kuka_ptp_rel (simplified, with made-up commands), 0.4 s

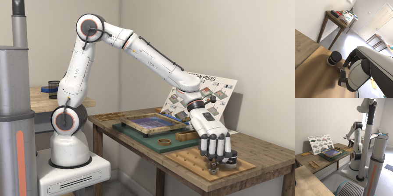R joints 45 9 116 -63 50 77, 372 -463 18, -1 -3 -100, -20 -98 3, 6, tips 25 47 155, 25 87 157, 9 61 106, -14 57 94, -30 55 84. Torso joints 351. Base. Camera -494 -1095 455, 64 74 -20, 76 -65 3

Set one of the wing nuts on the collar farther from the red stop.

PTP_REL {A1 0.04, A2 0.85, A3 0.44, A4 -0.81, A5 -0.99, A6 1.74}
